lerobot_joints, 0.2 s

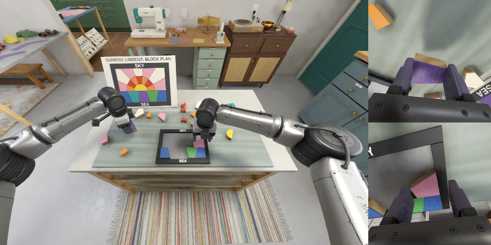R joints 88 26 -94 92 90 -86 -113, 543 -85 815, -4 1 -100, -3 -100 -1, 60. L joints 85 43 -86 85 86 -90 -26, 598 276 833, 0 0 -100, 92 38 0, 52. Torso joints 255. Base. Head 0 52. Camera 235 0 1318, 62 0 -78, 0 -100 0
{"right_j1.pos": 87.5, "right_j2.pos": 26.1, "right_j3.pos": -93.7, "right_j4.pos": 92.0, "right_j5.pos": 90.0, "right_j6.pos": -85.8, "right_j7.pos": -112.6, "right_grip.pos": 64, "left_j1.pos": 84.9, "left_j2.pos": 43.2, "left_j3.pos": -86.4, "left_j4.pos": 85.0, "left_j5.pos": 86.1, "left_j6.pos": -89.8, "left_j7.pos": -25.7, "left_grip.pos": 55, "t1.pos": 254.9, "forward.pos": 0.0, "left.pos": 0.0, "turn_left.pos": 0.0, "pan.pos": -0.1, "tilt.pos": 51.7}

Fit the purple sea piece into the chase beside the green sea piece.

{"right_j1.pos": 88.4, "right_j2.pos": 28.6, "right_j3.pos": -93.7, "right_j4.pos": 91.4, "right_j5.pos": 89.5, "right_j6.pos": -86.0, "right_j7.pos": -113.2, "right_grip.pos": 64, "left_j1.pos": 86.0, "left_j2.pos": 41.0, "left_j3.pos": -87.9, "left_j4.pos": 90.9, "left_j5.pos": 86.7, "left_j6.pos": -89.6, "left_j7.pos": -21.1, "left_grip.pos": 49, "t1.pos": 254.0, "forward.pos": 0.0, "left.pos": -0.1, "turn_left.pos": 0.0, "pan.pos": -0.1, "tilt.pos": 51.7}
